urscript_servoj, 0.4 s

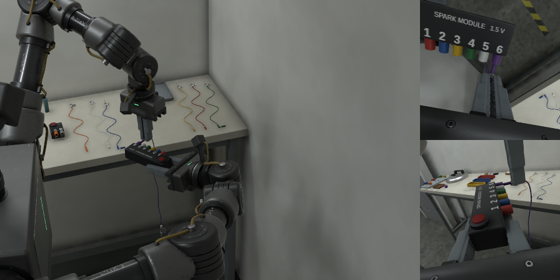R joints 93 -12 -106 63 11 60 -88, 401 279 178, -70 69 -18, 70 71 0, 36. L joints -14 138 29 128 -63 37 -158, 384 376 204, 3 2 -100, -71 70 -1, 3. Torso joints 595. Camera 299 -1111 1175, 14 82 -55, 99 -17 -1
servoj([1.6196, -0.2159, -1.8535, 1.0983, 0.1838, 1.0397, -1.5310]) # right
rq_move(173) # right
servoj([-0.2395, 2.4041, 0.5054, 2.2337, -1.0991, 0.6474, -2.7657]) # left
rq_move(247) # left
set_torso([0.595])

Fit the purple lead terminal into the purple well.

servoj([1.6141, -0.2184, -1.8510, 1.0928, 0.1837, 1.0209, -1.5293]) # right
rq_move(255) # right
servoj([-0.2628, 2.3699, 0.5803, 2.2592, -1.1464, 0.6560, -2.7333]) # left
rq_move(255) # left
